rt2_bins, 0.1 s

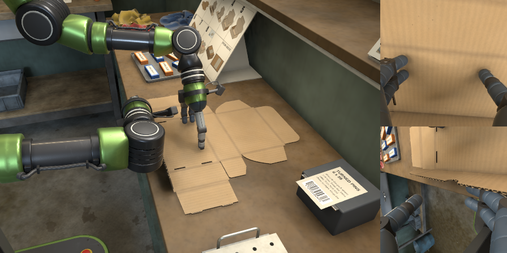R 416 -4 77, 16 70 -69, 11 -71 -70, 61, tips 0 -39 145, 12 40 147, -12 38 147. L 556 13 18, 1 1 -100, 0 -100 -1, 101, tips 0 60 146, 12 -58 146, -12 -58 146. Base. Camera 343 -656 554, 23 77 -60, 96 -29 0

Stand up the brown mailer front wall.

0 126 111 126 128 128 128 131 128 128 128 128 128 128 128 128 128 128 128 128 128 128 128 80 128 128 128 128 128 128 128 128 128 128 128 128
